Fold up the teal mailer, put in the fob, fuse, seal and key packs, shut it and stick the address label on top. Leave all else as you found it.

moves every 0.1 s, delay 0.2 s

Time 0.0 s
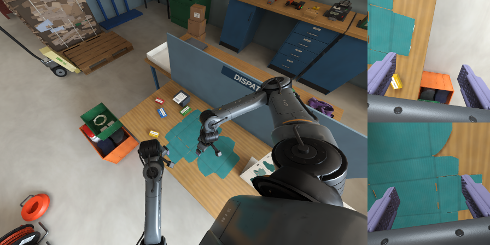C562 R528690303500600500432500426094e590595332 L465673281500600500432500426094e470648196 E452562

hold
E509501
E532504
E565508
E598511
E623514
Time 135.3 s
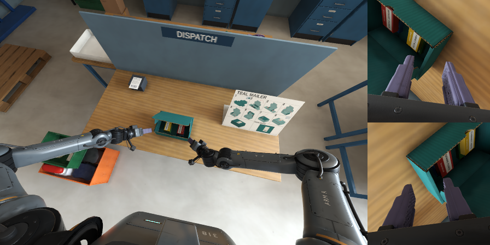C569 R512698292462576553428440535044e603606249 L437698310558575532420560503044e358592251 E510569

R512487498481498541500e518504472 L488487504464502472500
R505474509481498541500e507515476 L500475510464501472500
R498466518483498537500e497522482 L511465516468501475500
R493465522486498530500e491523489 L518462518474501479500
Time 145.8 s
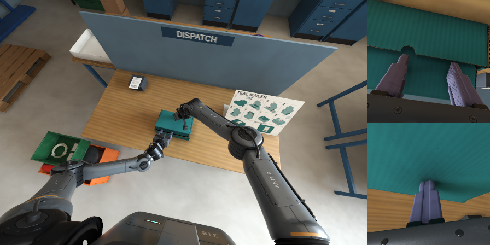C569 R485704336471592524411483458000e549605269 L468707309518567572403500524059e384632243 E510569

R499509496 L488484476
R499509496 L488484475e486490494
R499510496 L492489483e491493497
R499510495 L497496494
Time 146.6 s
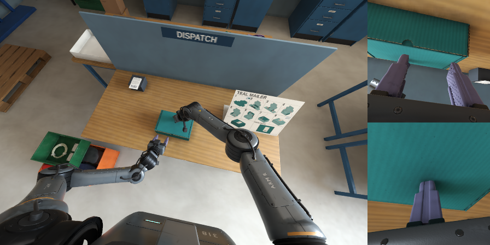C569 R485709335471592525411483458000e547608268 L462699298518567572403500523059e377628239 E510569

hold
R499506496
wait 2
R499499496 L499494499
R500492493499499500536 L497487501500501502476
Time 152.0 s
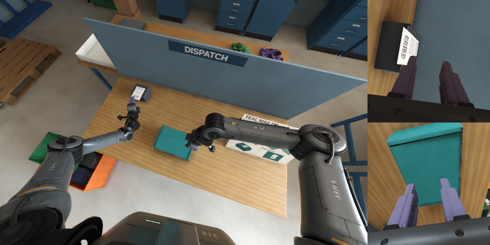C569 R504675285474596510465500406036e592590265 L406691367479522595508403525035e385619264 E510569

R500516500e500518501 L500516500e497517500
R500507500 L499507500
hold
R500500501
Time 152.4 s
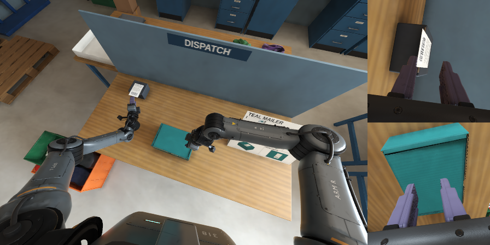C569 R504675285474596510466500406036e592590265 L406691367479523595508403525035e385619264 E510569

hold
hold
L499505510
L497509521
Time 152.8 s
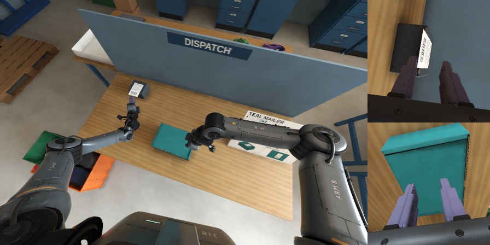C569 R504675285474596510466500406036e592590265 L406691367478522595508403525035e385619264 E510569

L496510525
L495509524
L495507521
L496505518
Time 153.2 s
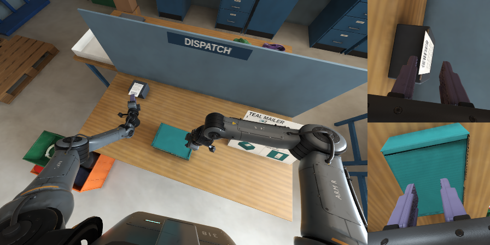C569 R504675285474596510465500406036e592590265 L405694374479522595508403524035e391622266 E510569

L498503510
L500501503
hold
L500500500500500500464
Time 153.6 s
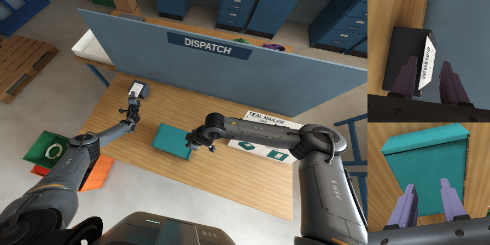C569 R504675285474596510465500406036e592590265 L403696382479522595508403524035e398624269 E510569

hold
L500500500
hold
hold
hold
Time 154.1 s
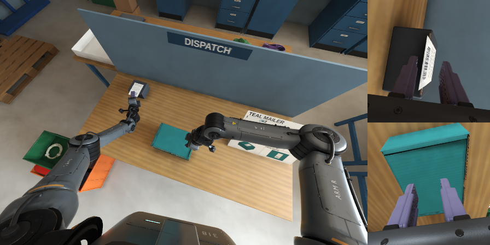C569 R504675285474596510466500406036e592590265 L403696382479522595508403525027e398624269 E510569

hold
hold
L500499500
L500495500
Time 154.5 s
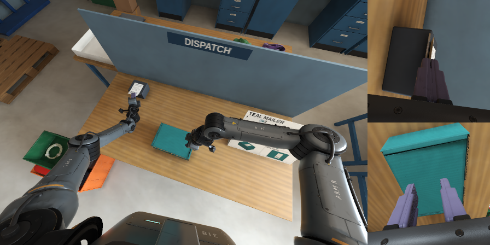C569 R504675285474596510465500406036e592590265 L403696382479522595508403524000e398624269 E510569

L500488499
L501481496
L501476492
L501473492
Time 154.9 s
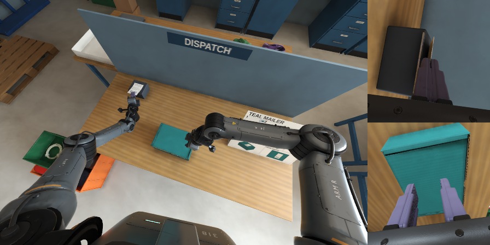C569 R504675285474596510465500406036e592590265 L403693382479522595508403525000e395622269 E510569

L502474493
L502484496
hold
hold
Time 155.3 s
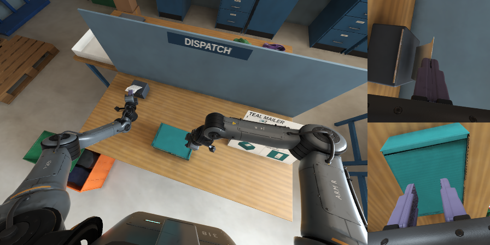C569 R504675285474596510466500406036e592590265 L404683378478523595508403525000e384615267 E510569

hold
R500500499 L514499485500511500500e487491496
R500501498500501500500 L529498470500522500500e475483490
L533499462500525500500
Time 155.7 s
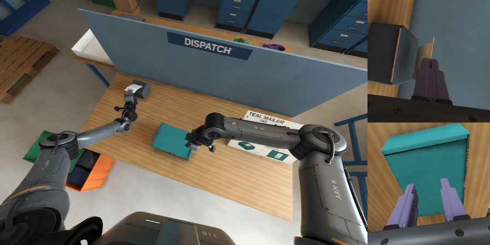C569 R504675285474596510466500406036e592590265 L405681378481522596508403524000e383615267 E510569

L535499463500526500500
L537498463500527500500
L536497462500527500500
L535498461500526500500
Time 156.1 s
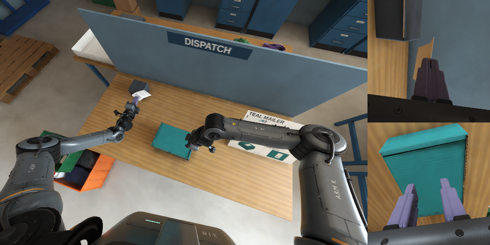C569 R504675285474596510465500406036e592590265 L420680362517523596517404520000e373608262 E510569

L535498461500526499500
L535498460500527499500e492488498
L534498459500527500500e494488501
L534497459500526500500
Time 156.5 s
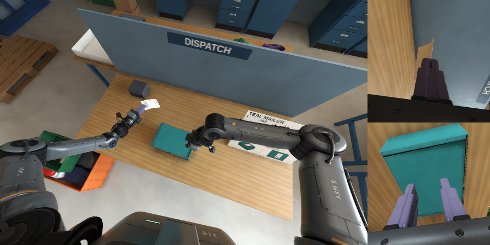C569 R504675285474596510465500406036e592590265 L435679345552523582523403512000e367603258 E510569

L533498458500526500500
L533498458500527499500
L533498458500527499500
L533497458500527500500
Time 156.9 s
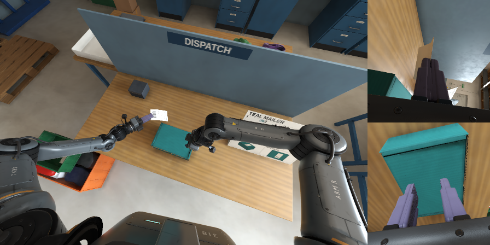C569 R504675285474596510465500406036e592590265 L449678327579523557526404502000e365599259 E510569

L532499457500526500500
L531503458500519500500e508499512
L530506459500511500500e508503509
L526508465500506500500
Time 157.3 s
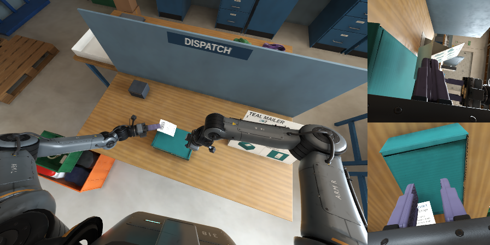C569 R504675285474596510465500406036e592590265 L461678311594522527525403493000e366596262 E510569

L521508472
L511505485
L504502495
hold
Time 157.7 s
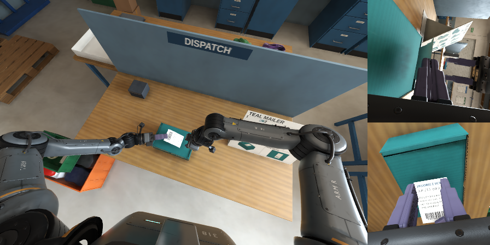C569 R504675285474596510465500406036e592590265 L473681296596522517524403491000e369599264 E510569

hold
hold
hold
L499499500
hold
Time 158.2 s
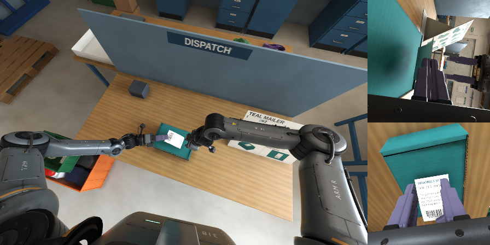C569 R504675285474596510465500406036e592590265 L474681294596522517524403491000e370600264 E510569

hold
L500500500
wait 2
R487505504 L499507500500499501500
R475511509 L498514501501499502500
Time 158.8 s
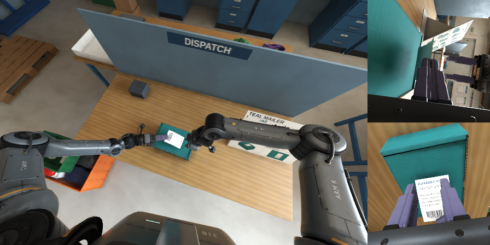C569 R504675285474596510465500406036e592590265 L473681294596522517524403491000e369599264 E510569

R470514511 L496516501502500505500
R472514511 L496514501502500507500
R477517509 L497512502503500508500
R483522506 L496510502503500509500
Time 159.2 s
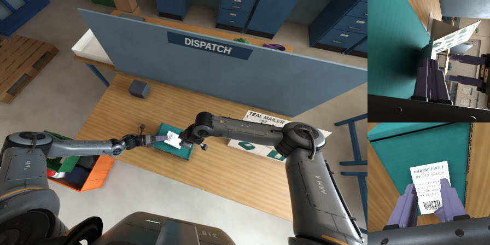C569 R495679288474596510465500406036e583593268 L472686295595526518528405489000e371601264 E510569

R491523503 L497508501503500508500
R497522501e494508498 L498506500503500507500
R500518500
R500515500
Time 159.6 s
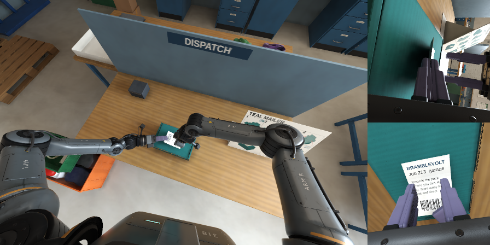C569 R487689291474596510465500406036e575599269 L471690295591537519540410485000e371599265 E510569

R500512500 L499500500
R500508500
R501507500
R500507500
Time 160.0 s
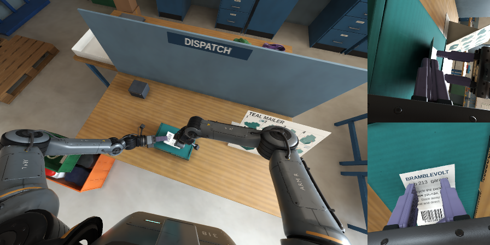C569 R487695291474596510465500406036e573601268 L471691295590539520542411484000e370599266 E510569

R500506499
L500499501500500500515
hold
hold
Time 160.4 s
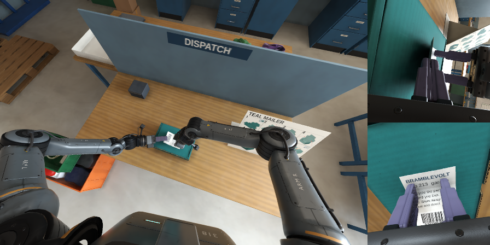C569 R487696291475596511465501406036e573602268 L471691295590539520542411484000e370599265 E510569

hold
hold
hold
R501506499 L497499499
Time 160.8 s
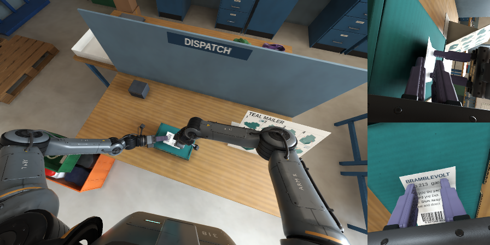C569 R487696291475596511464501407036e573602268 L471691295590539519542411484015e370599266 E510569

L487495496
R500505499 L477489494e481488483
R499499500 L471483493e477482479
R495494501 L471478492
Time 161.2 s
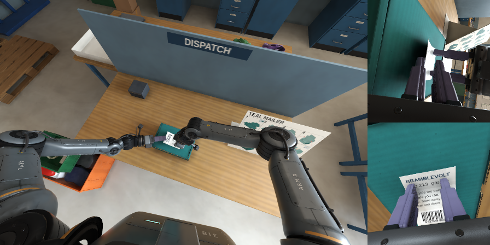C569 R487696291475596511465501406036e573602268 L467689295590539520542411484015e369597264 E510569

R483493506 L472476494
R473497510 L471476494
R478502508 L470476493
R491506503 L472477493500500500540
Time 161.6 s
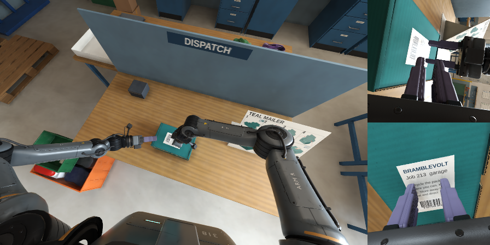C569 R483694293474596510465501406036e570602269 L454679292590539520542411484015e359588255 E510569

R500508500 L480479495500500500540
R501506500 L486480497500500500540
R499500501 L487480498500501500540
R496494502e496495503 L488482498500501500540
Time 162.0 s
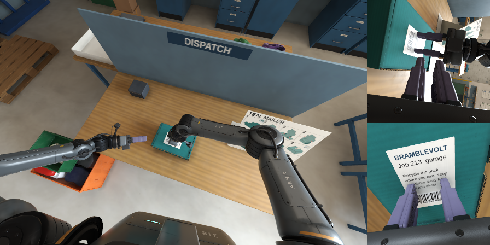C569 R478696294474596510465500406036e564603269 L444670289590539520543411484022e351578243 E510569

R483493507e483494505 L493489499500500499540
R473497510e472497504 L498496500500500499539
R479503507
R491506503
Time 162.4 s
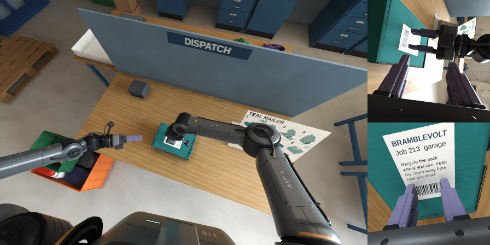C569 R474694296474596510465500406036e560601270 L440663289590539520542411484063e349573236 E510569

R500508500
R501507500
hold
R501506499
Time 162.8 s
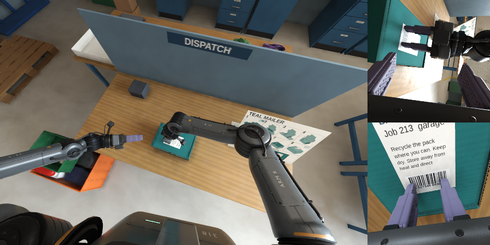C569 R470696298474596510465500406036e554602271 L440663289590539520542411484094e349573235 E510569

hold
hold
R500498499
R501487499499500500540
R505471498499500501540
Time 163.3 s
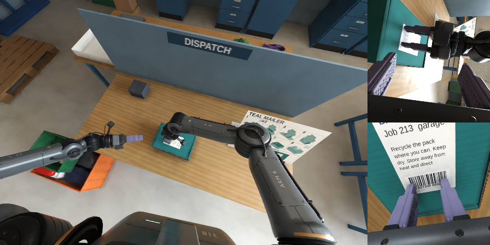C569 R470696298475596511465501407036e554602270 L440663289590539520542411484094e349573236 E510569

R512463495500500501540
R523469487500500500540 L501500500
R532480479499499500540e537488499
R538486476499499500540
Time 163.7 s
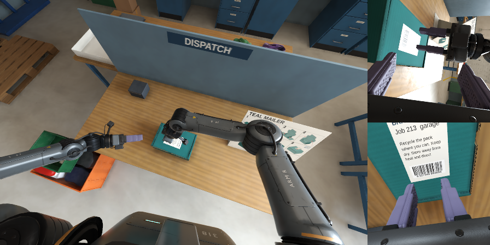C569 R473683296474596510465500407045e559598272 L440663289590539520542411484094e349573235 E510569

R540488476500500500528
R539489477
R539489476
R539489476
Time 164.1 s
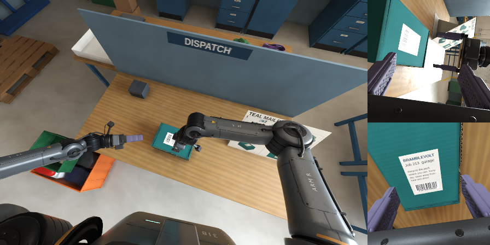C569 R488678287474596510465500406094e577594270 L440663289590539520542411484094e349573235 E510569

R538489477
R538489477e537488481
R536489478
R522493486
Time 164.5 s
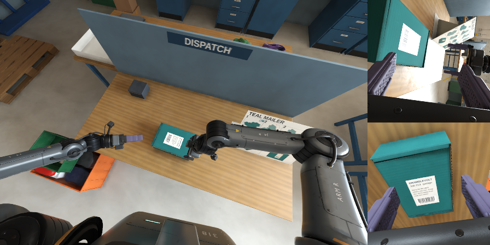C569 R507672275474596510465500406094e595592262 L440663289590539520542411484094e349573236 E510569

hold
hold
hold
R501501500
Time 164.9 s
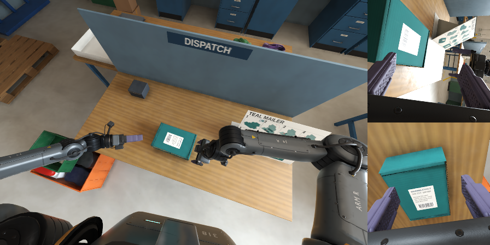C569 R514669270474596510465500406094e605589256 L440663289590539520542411484094e349573236 E510569

hold
R500500500
hold
hold
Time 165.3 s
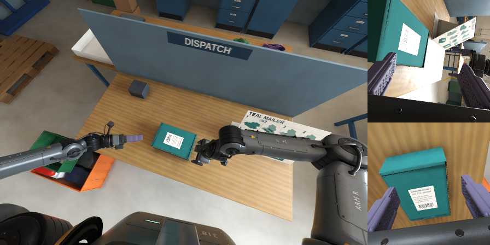C569 R514670270474596510465500406094e604589257 L440663289590539520542411484094e349573236 E510569

hold
hold
hold
hold
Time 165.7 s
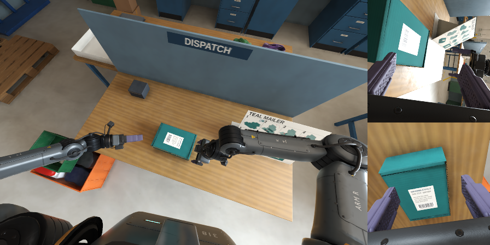C569 R514669270474596510465500406094e604589257 L440663289590539520542411484094e349573236 E510569

hold
hold
hold
hold
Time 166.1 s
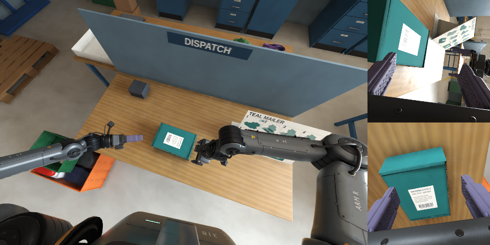C569 R514669270474596510465500406094e604589257 L440663289590539520542411484094e349573236 E510569

done
